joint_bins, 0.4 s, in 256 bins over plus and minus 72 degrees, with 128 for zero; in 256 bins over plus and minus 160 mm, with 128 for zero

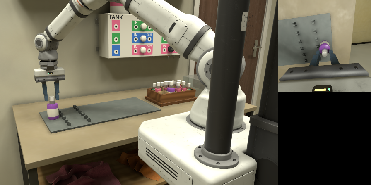R joints -32 51 75 0 54 33, 615 348 101, 0 0 -100, 1 100 0, 32. Torso joints 496. Base. Camera -368 515 382, 83 -50 -26, -51 -86 2

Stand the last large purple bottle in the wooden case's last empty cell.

128 128 128 128 128 128 0 128 128 128 128
